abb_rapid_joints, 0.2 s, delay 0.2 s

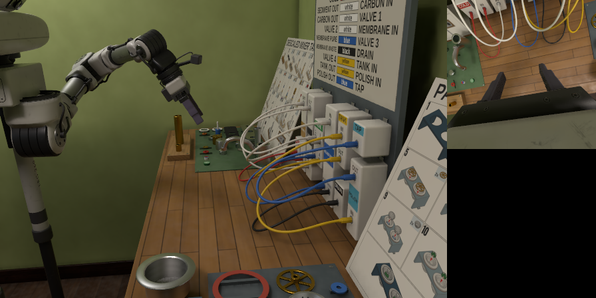R joints -85 108 60 130 -100 -81 -53, 644 72 270, 49 0 -87, 1 -100 0, 70. Torso joints 637. Base. Camera 659 -950 505, 5 95 -31, 100 -6 -4
MoveAbsJ [-85.4,107.9,59.8,130.4,-100.0,-81.3,-53.0], vmax, fine, tool0;
g_MoveTo 70.2;
Set_torso [637.3];
Set_base [0.0,0.0,0.0];

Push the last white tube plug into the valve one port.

Stop;
